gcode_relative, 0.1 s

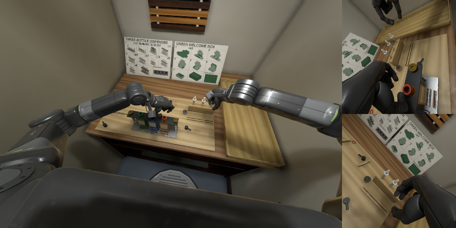R 466 -149 228, 0 0 -100, 98 20 0, 24, tips 14 28 124, 24 66 125, 6 67 125, -10 41 66, -22 39 59. L 412 99 171, 0 0 -100, -60 80 0, 16, tips 17 -25 106, 17 -69 107, 6 -44 74, -10 -40 66, -21 -39 59. Base. Camera 64 10 689, 56 8 -82, 15 -99 0

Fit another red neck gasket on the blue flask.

T1 G91 G1 X0.0 Y0.0 Z0.0 A0.0 B0.0 C0.0 S24.1
T2 G91 G1 X10.3 Y1.0 Z-9.7 A-0.2 B-0.1 C-8.0 S16.3
